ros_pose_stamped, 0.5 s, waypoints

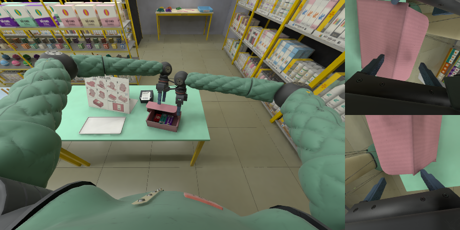R 669 19 215, -24 1 -97, 97 -3 -24, 93. L 711 144 239, -54 8 -84, -83 12 55, 94. Base. Head 6 50. Camera 143 9 793, 63 7 -77, 10 -99 0
right_pose: {position: {x: 0.6694, y: 0.0188, z: 0.2154}, orientation: {x: -0.713, y: -0.691, z: 0.083, w: 0.087}}
right_gripper: {position: 0.0934}
left_pose: {position: {x: 0.7114, y: 0.1439, z: 0.2392}, orientation: {x: 0.627, y: -0.724, z: -0.218, w: 0.187}}
left_gripper: {position: 0.0940}
base: {forward: 0.0000, left: 0.0000, turn_left: 0.000}
head: {pan: 0.103, tilt: 0.871}

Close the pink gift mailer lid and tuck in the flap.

right_pose: {position: {x: 0.6697, y: 0.0188, z: 0.2151}, orientation: {x: -0.714, y: -0.690, z: 0.083, w: 0.087}}
left_pose: {position: {x: 0.7108, y: 0.1426, z: 0.2076}, orientation: {x: 0.631, y: -0.730, z: -0.198, w: 0.174}}
left_gripper: {position: 0.0855}
base: {forward: 0.0000, left: 0.0000, turn_left: 0.001}
